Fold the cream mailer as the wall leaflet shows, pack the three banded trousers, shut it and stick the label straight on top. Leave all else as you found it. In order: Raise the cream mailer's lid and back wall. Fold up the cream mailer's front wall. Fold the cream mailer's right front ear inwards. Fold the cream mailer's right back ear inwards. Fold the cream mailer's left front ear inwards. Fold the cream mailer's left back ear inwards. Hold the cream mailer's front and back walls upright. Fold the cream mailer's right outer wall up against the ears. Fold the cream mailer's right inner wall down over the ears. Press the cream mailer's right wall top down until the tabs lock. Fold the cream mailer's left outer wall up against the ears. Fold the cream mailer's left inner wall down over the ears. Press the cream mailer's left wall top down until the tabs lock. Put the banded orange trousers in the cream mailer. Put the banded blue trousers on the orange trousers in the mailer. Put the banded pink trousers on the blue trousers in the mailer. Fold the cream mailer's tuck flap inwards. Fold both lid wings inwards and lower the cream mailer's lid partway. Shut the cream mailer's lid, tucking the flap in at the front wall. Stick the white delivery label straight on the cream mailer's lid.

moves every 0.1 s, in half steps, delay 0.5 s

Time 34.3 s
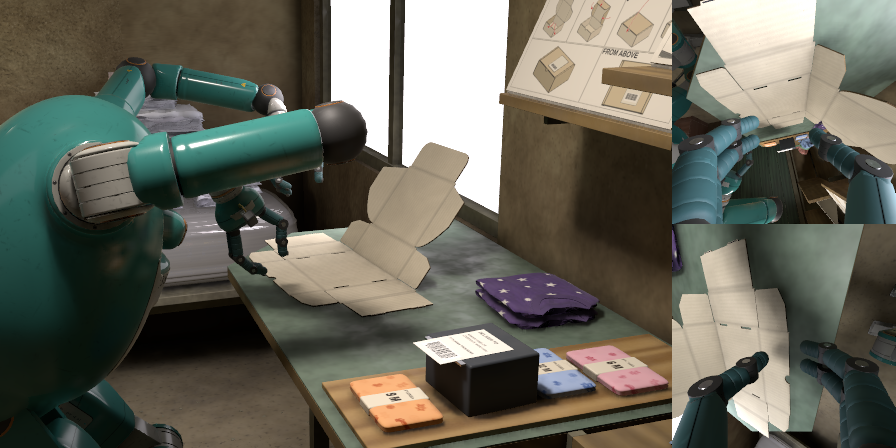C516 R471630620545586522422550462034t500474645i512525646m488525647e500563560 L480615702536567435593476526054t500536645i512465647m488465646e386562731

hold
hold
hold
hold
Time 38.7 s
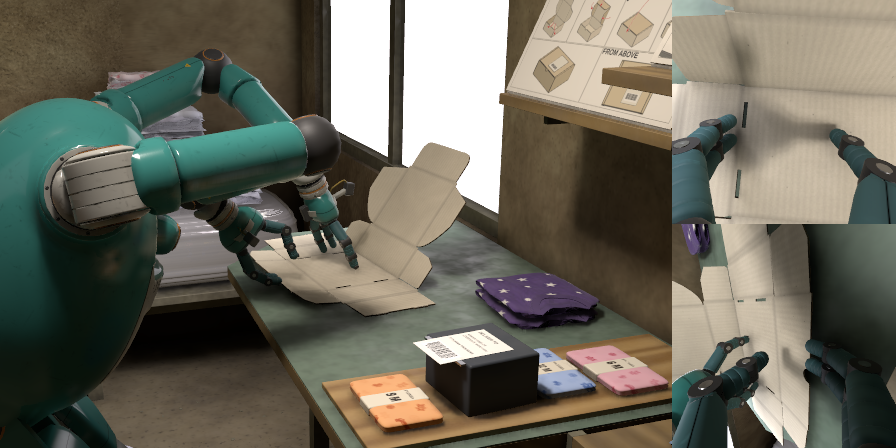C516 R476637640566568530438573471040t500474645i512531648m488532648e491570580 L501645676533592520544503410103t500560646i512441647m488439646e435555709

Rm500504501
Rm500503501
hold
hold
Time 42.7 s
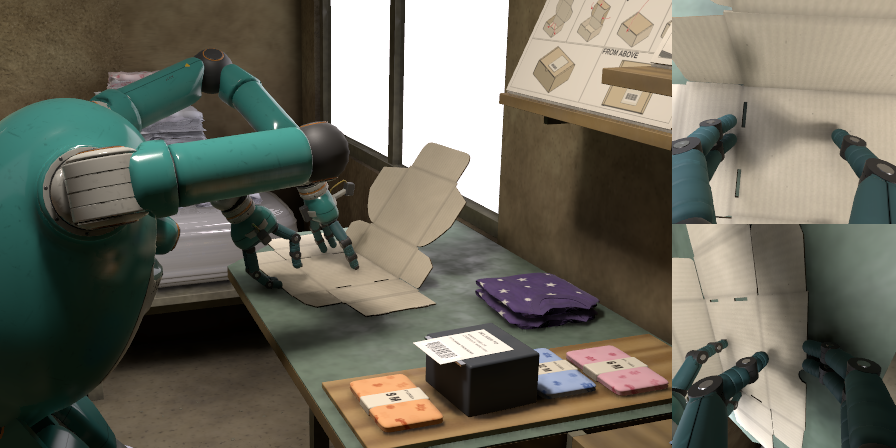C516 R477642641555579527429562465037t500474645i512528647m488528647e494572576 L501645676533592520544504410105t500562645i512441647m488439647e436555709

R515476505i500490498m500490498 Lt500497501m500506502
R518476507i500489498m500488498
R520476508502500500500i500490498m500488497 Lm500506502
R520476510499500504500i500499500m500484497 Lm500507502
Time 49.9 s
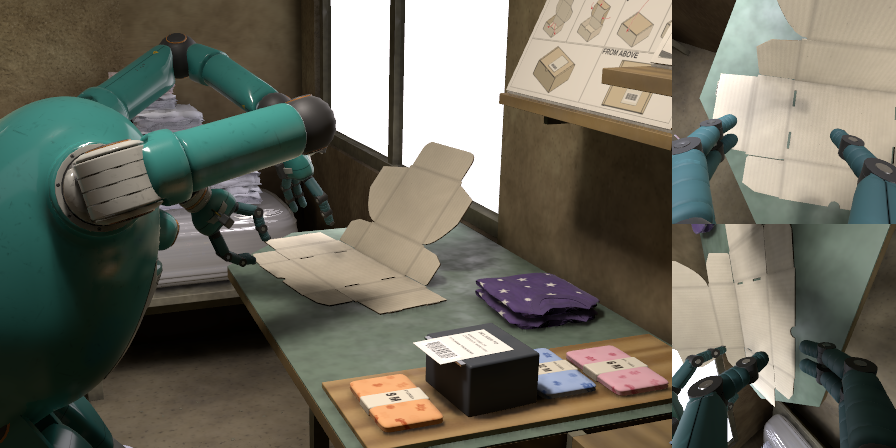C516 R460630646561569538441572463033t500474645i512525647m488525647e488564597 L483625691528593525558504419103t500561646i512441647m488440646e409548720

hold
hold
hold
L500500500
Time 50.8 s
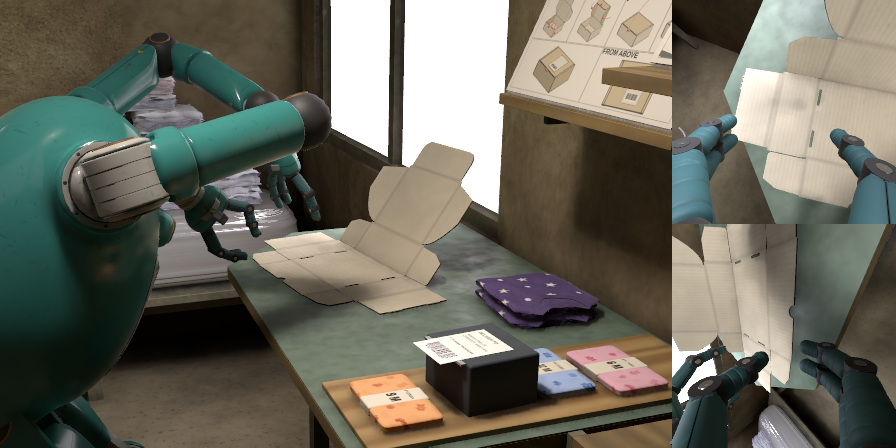C516 R458630648560569540442572461033t500474645i512525647m488525647e487564599 L480626694527593526561505421103t500561646i512441647m488440646e406548721

L493490518498492500500e489486498
L492490520498490502500e487486498
L490488522498490502500e485486499
L488486525498488500500e482484499
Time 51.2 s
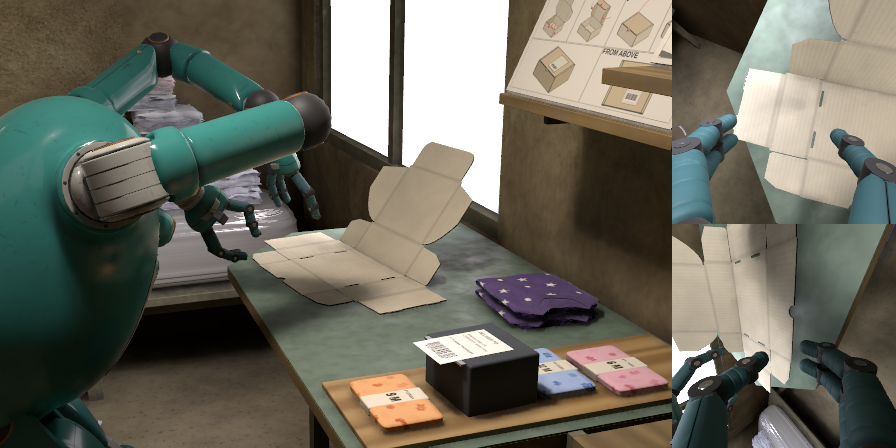C516 R458630648560569540442572461033t500474645i512525647m488525647e487564599 L479625695527593527562505422103t500561646i512441647m488440646e405547721

L489482527498486498500e480484500
L485484527496484499500e477482498
L483482530496484499500e475482499
L484480532494482499500e473482499
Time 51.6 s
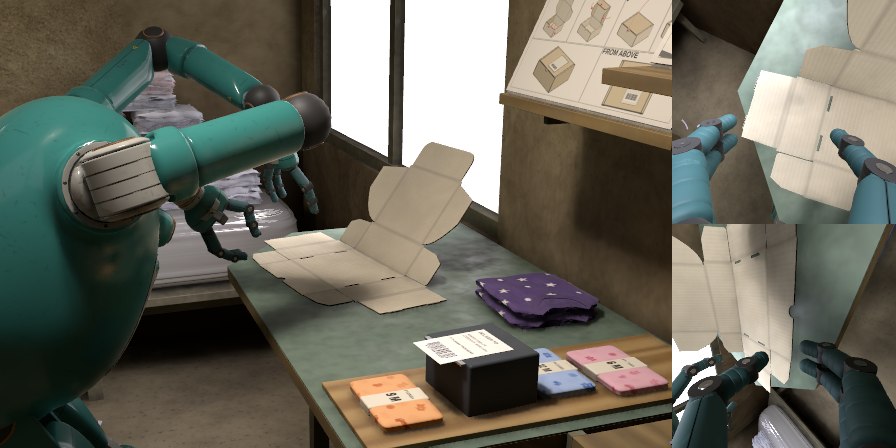C516 R458630648560569540442572461033t500474645i512525647m488525647e487564599 L477623700524593527568504426103t500561646i512441647m488440646e403544720

L482480532492480500500e471484499
L481480530491480498500e469486500
L481480530489478496500e465488501
L481480530487478496500e464490501
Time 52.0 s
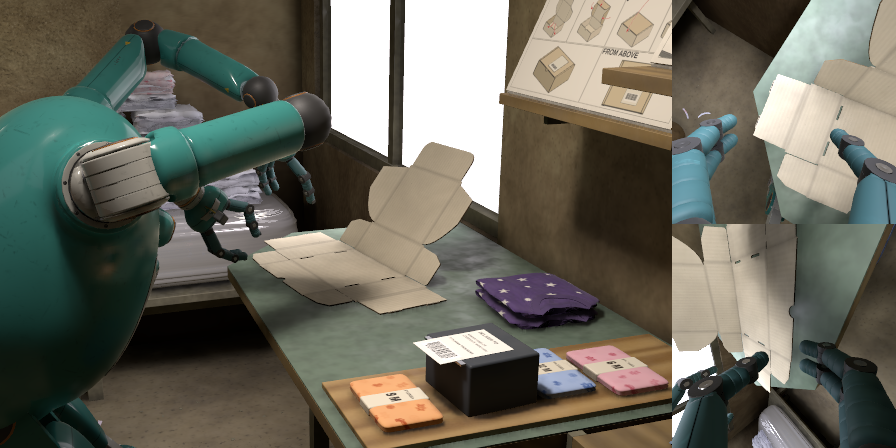C516 R458630648560569540442572461033t500474645i512525647m488525647e487564599 L474619706522594527576502434103t500561646i512441647m488440646e397540720

L481480528485478495500e464492501
L480480524482476493500e462496503
L480480522482476493500e462498503
L481482520480476494500e464500503
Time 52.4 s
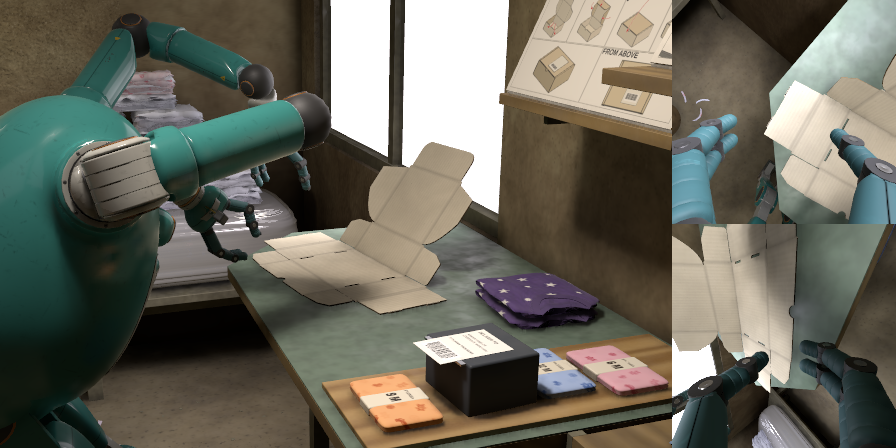C516 R458630648560569540442572461033t500474645i512525647m488525647e487564599 L470614713520595524585495447103t500561646i512441647m488440646e390537720

L485484517478476492500e464506505
L487488517476478490500e465510507
L489490516476480490500e465516511
L489494514478482492500e468522512
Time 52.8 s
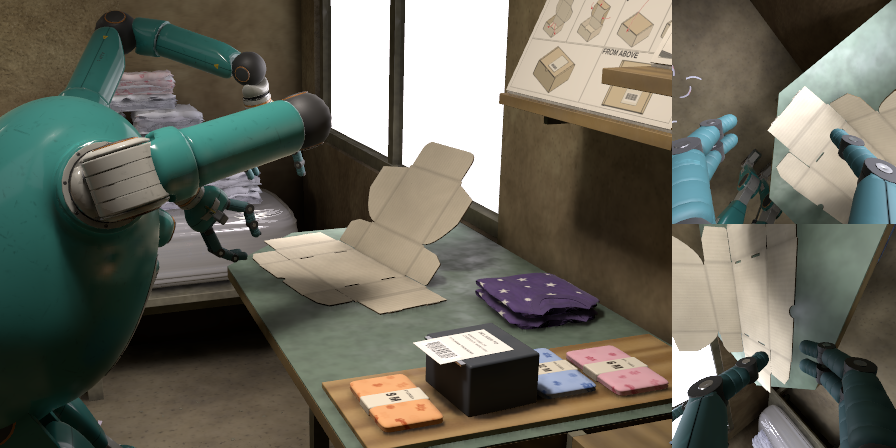C516 R458630648560569540442572461033t500474645i512525647m488525647e487564599 L465610718521597515592485465103t500561646i512441647m488440646e381536721

L489504514482486493500e470530516
L492514514484490493500e475540519
L496524509487496494500e482546522
L499534504489502498500e492552524
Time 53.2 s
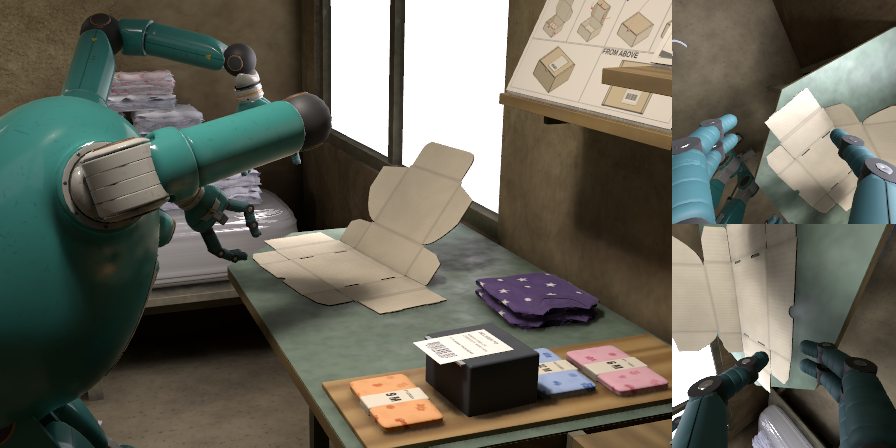C516 R458630648560569540442572461033t500474645i512525647m488525647e487564599 L462607721527596501595474484103t500561646i512441647m488440646e373539723

L504540497494506499500e503558524
L510546488498510500500e515564526
L518546478500516502500e525562524
L525544471500518502500e534556520
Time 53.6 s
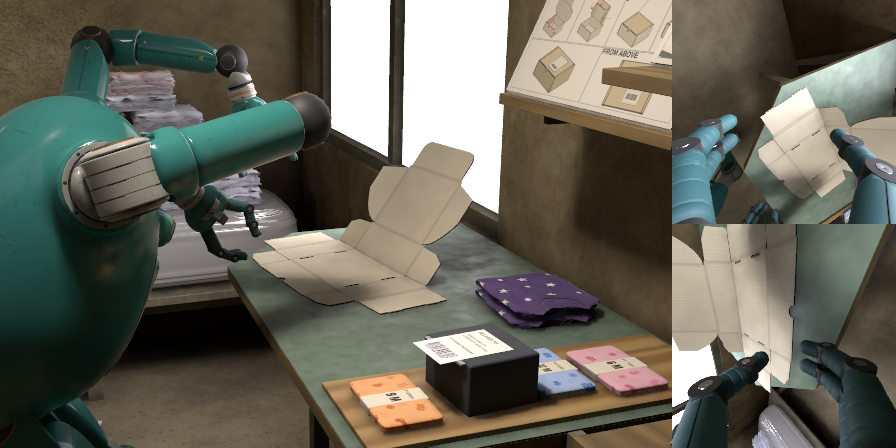C516 R458630648560569540442572461033t500474645i512525647m488525647e487564599 L461611723532594490594467495103t500561646i512441647m488440646e368547727

L532540463502520502500e544548516
L534538457504522501500e551538511
L537532450508524500500e556532508
L537528446511526502500e562530506
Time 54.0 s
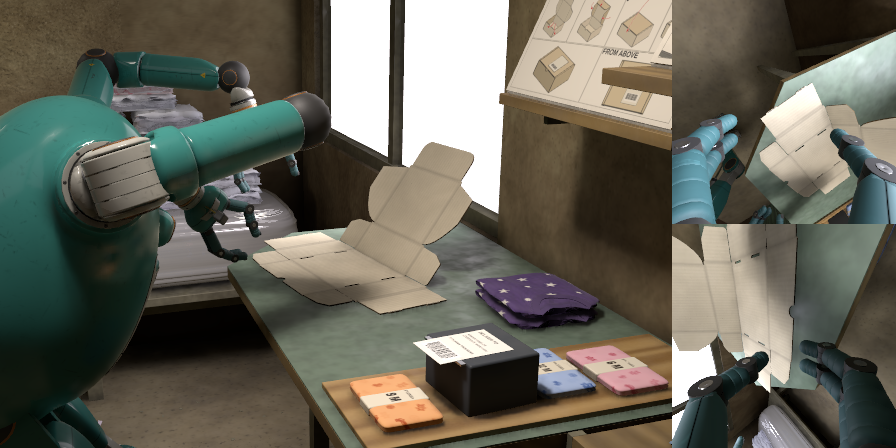C516 R458630648560569540442572461033t500474645i512525647m488525647e487564599 L463619721531594486594468489103t500561646i512441647m488440646e370561732

L538520446511526502500e564520502
L538520446513526502500e565518498
L537512448516526499500e564510494
L535506448516526499500e563498490
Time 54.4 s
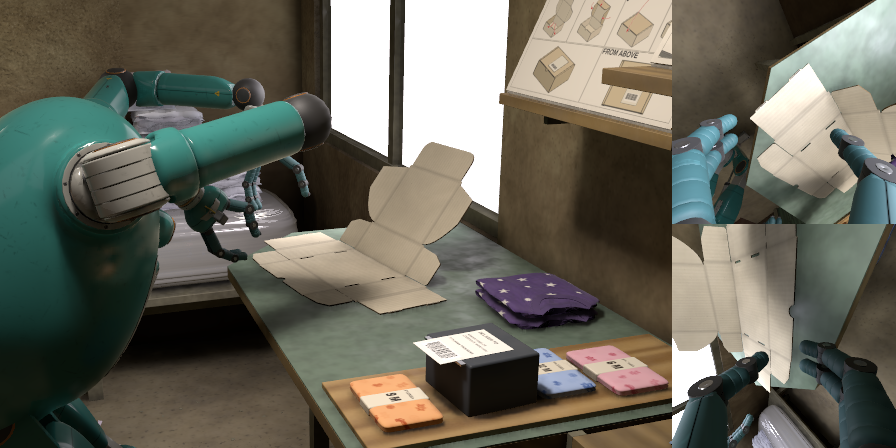C516 R458630648560569540442572461033t500474645i512525647m488525647e487564599 L470628711527595484591470472103t500561646i512441647m488440646e381570735

L531506449518526501500e566494485
L532498455520524498500e564486482
L529498458520524498500e554484484
L525496463520522498500e555484479
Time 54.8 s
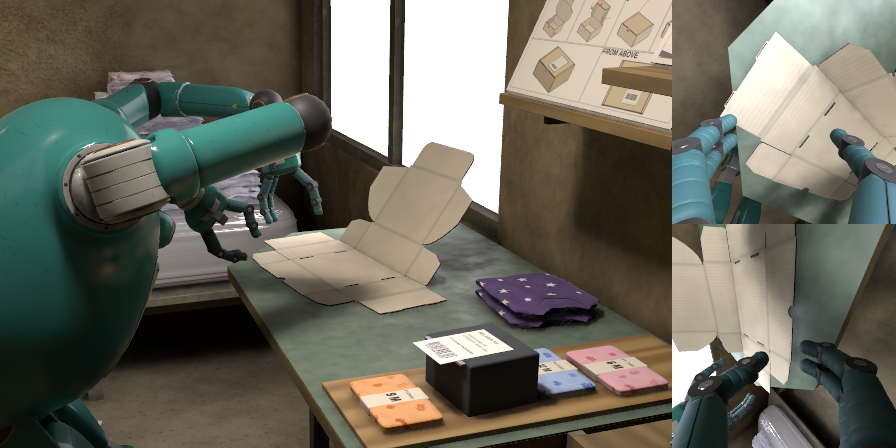C516 R458630648560569540442572461033t500474645i512525647m488525647e487564599 L479631700523597489583474451103t500561646i512441647m488440646e396573735

L524494467520520498500e551480478
L521492470520518496500e541474480
L519490474518518497500e539476478
L518490478518516497500e535478479
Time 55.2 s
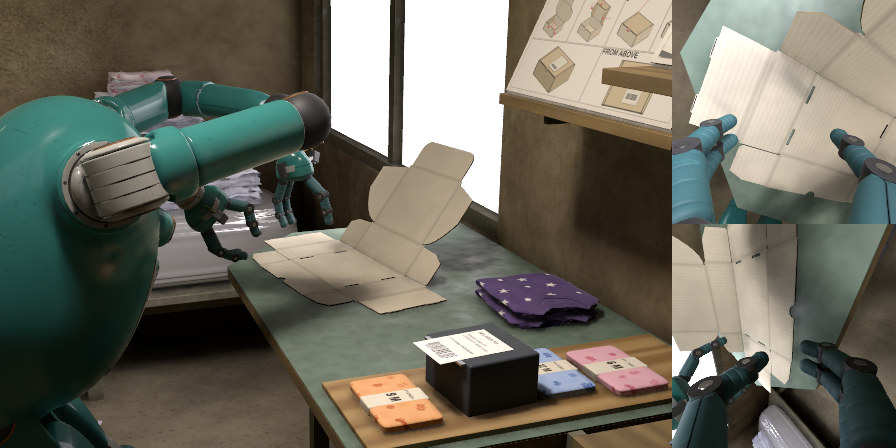C516 R458630648560569540442572461033t500474645i512525647m488525647e487564599 L486632689523597500570484431103t500561646i512441647m488440646e410571731

L515490483516514497500e527480483
L513490483514512497500e525484483
L512490488514510497500e525482481
L508490490512508498500e516482487
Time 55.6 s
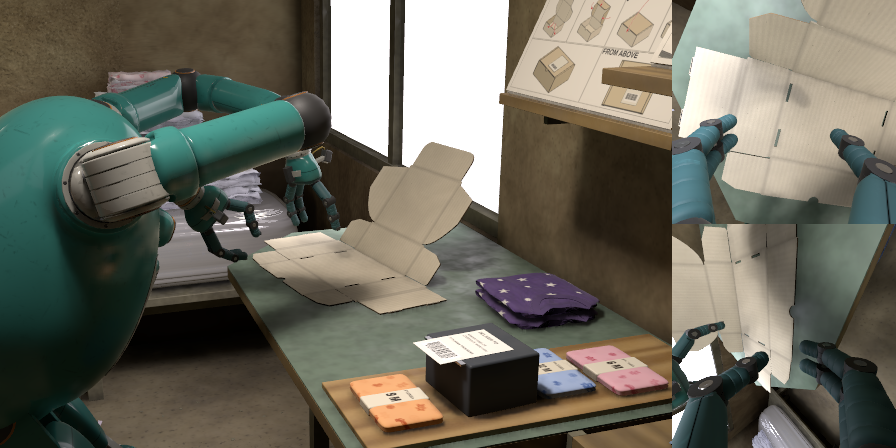C516 R458630648560569540442572461033t500474645i512525647m488525647e487564599 L491630683525596510561492421103t500561646i512441647m488440646e420566727

L507494493510506498500e511486492
L505496495506504499500e512492490
L504496497504504499500e505494495
L502498498
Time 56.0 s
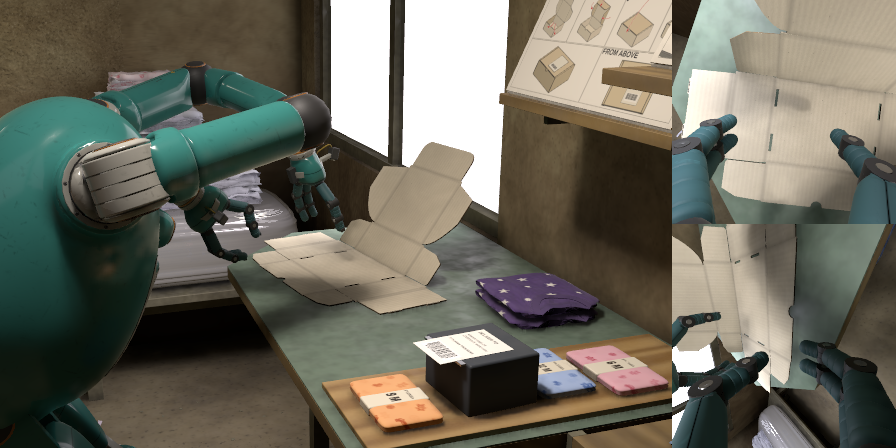C516 R458630648560569540442572461033t500474645i512525647m488525647e487564599 L494628680528594518553501415103t500561646i512441647m488440646e426562723

hold
hold
hold
R526502477495504507500e515472473 L521516492502498502500
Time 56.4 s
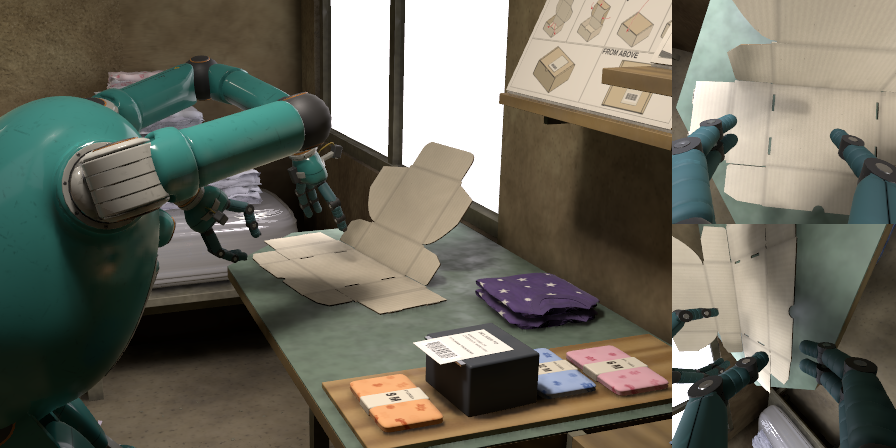C516 R458630648560569540442572461033t500474645i512525647m488525647e487564599 L495627679530593522550505413103t500561646i512441647m488440646e428560721

R553506455491510516500e539460438 L540534486505496505500
R574518449486512523500 L542548484507496507500
R579532456485510527500e562524399 L532550488505498505500
R563542480486506523500e550538419 L519546494
R542544504489502518500e525536459 L506538499
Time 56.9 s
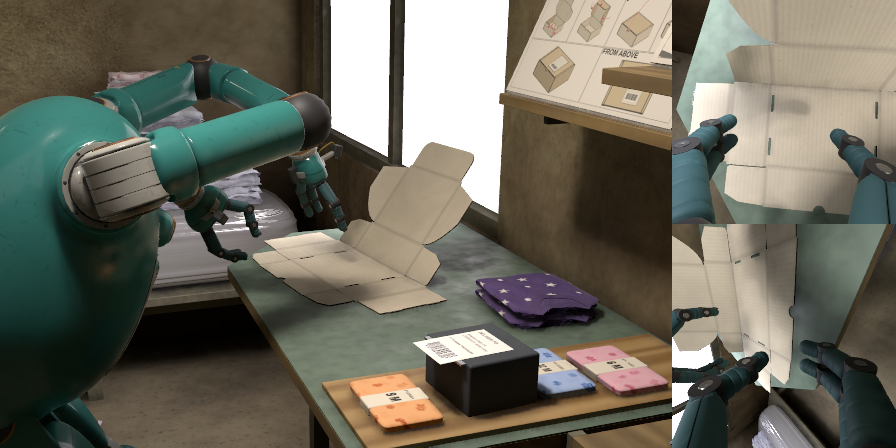C516 R458630648559570540442571461033t500474645i512525647m488525647e489562596 L495627679530593522549505413103t500561646i512441647m488440646e430560719

R522538510494502511500e511524484 L500534500
R512528508497502507500 L500534500
R507512505498500502500 L500530500
R504506501 L500530500
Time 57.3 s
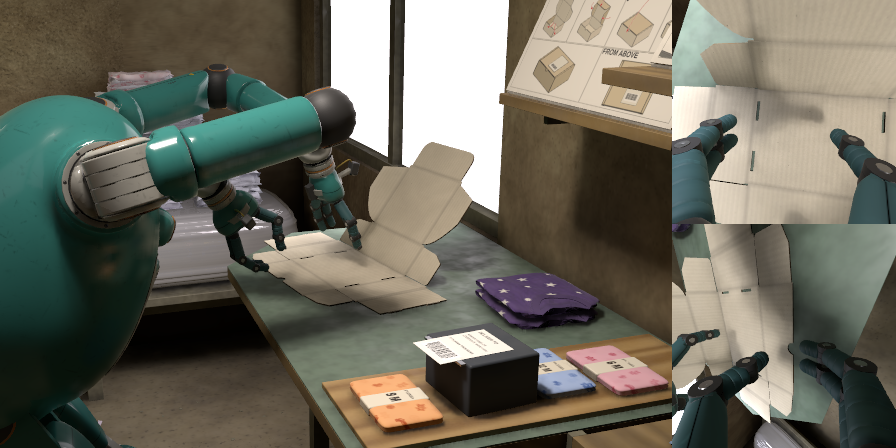C516 R474636638549583528428556460033t500474645i512525647m488525647e501564577 L504637676525593527551511415103t500561646i512441647m488440646e439566713

R511502506 L498528502
R523502512i500501500 Lt500502499
R527502515502500498500m500501500 Lt500503500
R525502514 L498524502507498507500
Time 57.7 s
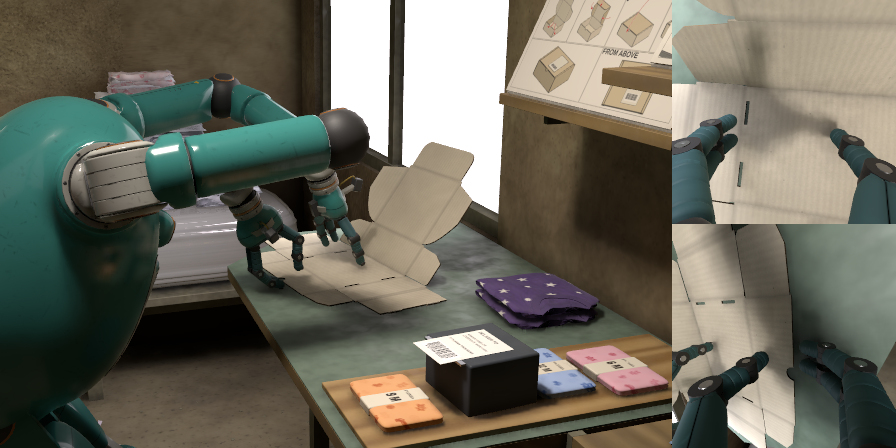C516 R478643639543587523423549458033t500474645i512525647m488525647e502568575 L504644676526593526551510414103t500560646i512441647m488440646e440570713

R520502510
Lt500503500
Ri500497500m500497500
Ri500496500
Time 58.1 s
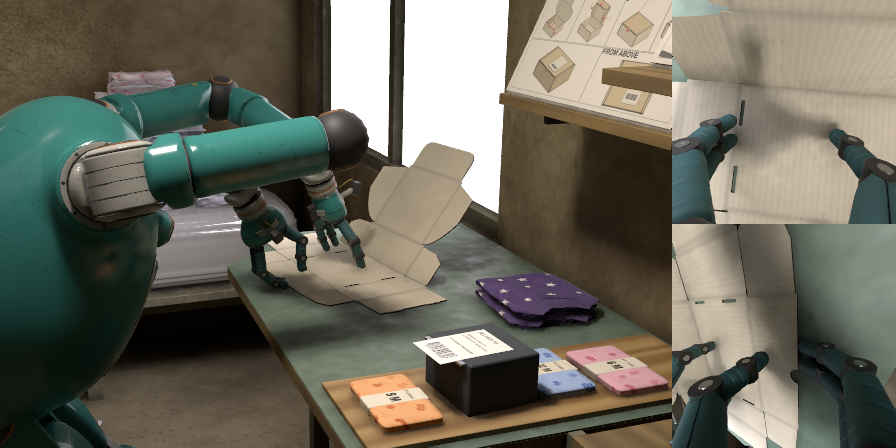C516 R481643641543587523423549458033t500474645i512524646m488524647e502568575 L504645676529593524551506414102t500559645i512441647m488440646e438570714

R513506504503502495500i500495500m500496500 Lt500503501
R513504504508502488500m500495500
R513502502510502480500i500494500
R511500502512502475500i500493500m500494500
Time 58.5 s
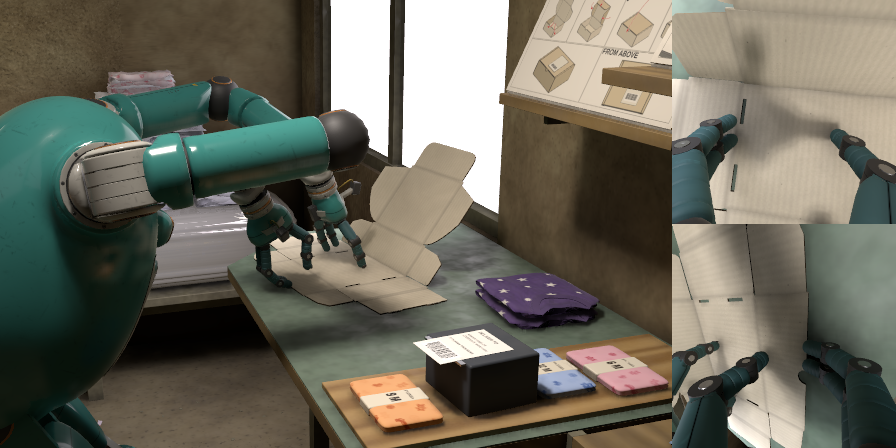C516 R482643642542588523423548458037t500474645i512528646m488528647e502568574 L504645676529592525552506415103t500561645i512441647m488440646e439571714

R511498502513502473500m500493500
R509494502515500473500i500492499e490500524
R507490503514500475500i500491499m500492499e487498527 L493524497t500500501
R507486503512502479500i500490499m500491498
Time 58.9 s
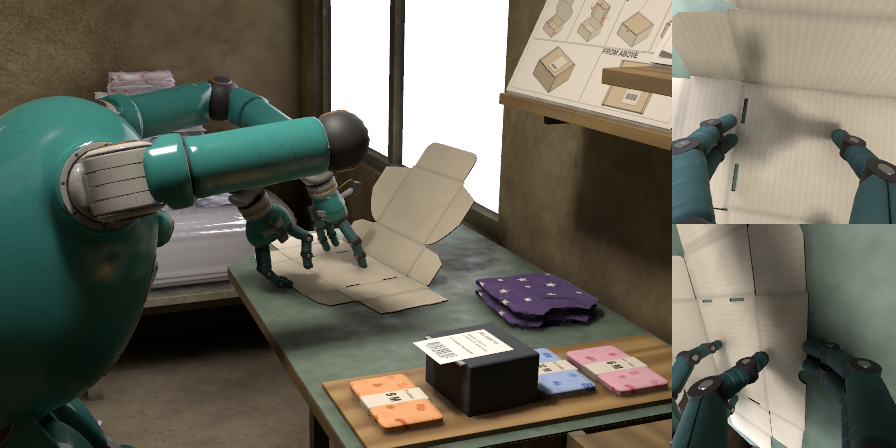C516 R482642641548584526426555460037t500474645i512528647m488528647e502568575 L504645676529592525552506415104t500562646i512441647m488440646e439571714

R509482504511502484500i500489498m500490498
R511480506506500489500i500488498m500489498
R514478508 Lt500499500
R518478507i500488497m500489497
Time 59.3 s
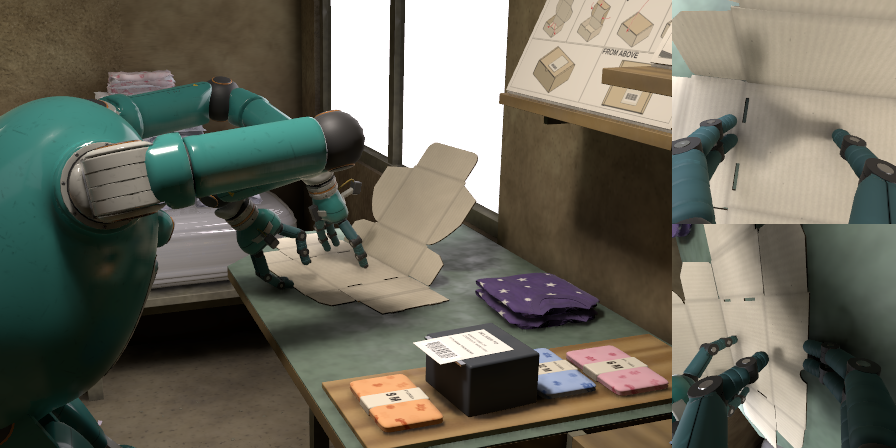C516 R481641641561572533437569465038t500474645i512529648m488529648e500569580 L505645676529592525553506415105t500563646i512441647m488440646e439571714

R520478508502502500500i500488497m500489497
R520478510500502502500i500488497m500489497 Lt500498500
R521480512498500502500
Ri500499500m500501500
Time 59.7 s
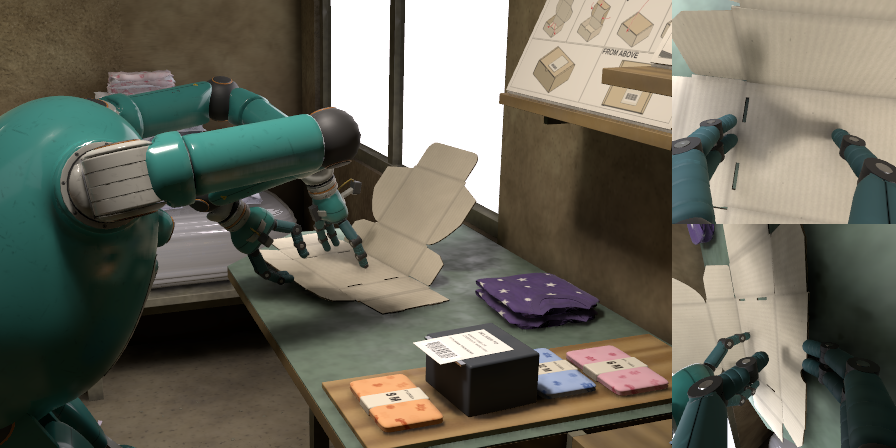C516 R481637641565567535441574467036t500474645i512528648m488527648e499567582 L505645676529592525553506415105t500562646i512441647m488440646e439571714

R502496502500500502500i500507502m500507502 Lt500498501
Ri500508502
R502500500500500500500i500506501m500505501
Lt500497501
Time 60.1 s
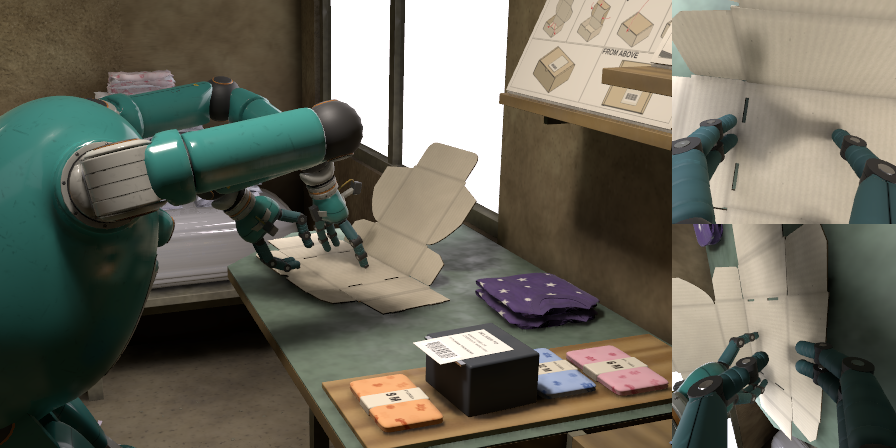C516 R484633642564569534439572467026t500474645i512517645m488517645e500564579 L505645676529592525553506415105t500562645i512441647m488440646e439571714

hold
hold
R502500500
hold
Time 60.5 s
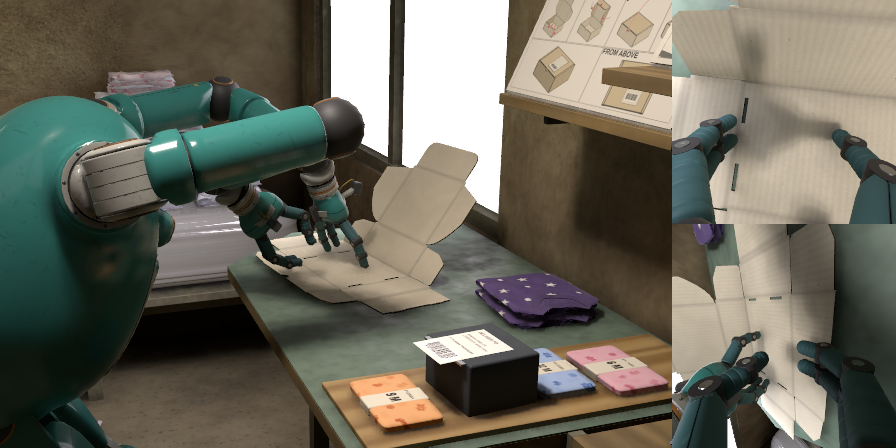C516 R484632642563570534439572467033t500474645i512524647m488524646e500563578 L505645676529592525553506415105t500562645i512441647m488440646e439571714

Lt500496502
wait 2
R484516491488500521500e502498491
R470532481479500541500e508502478
R475538485481500538500e512516477 Lt500496501
R486540492486500525500e510524488
R498534500491500516500
R509524504496500509500
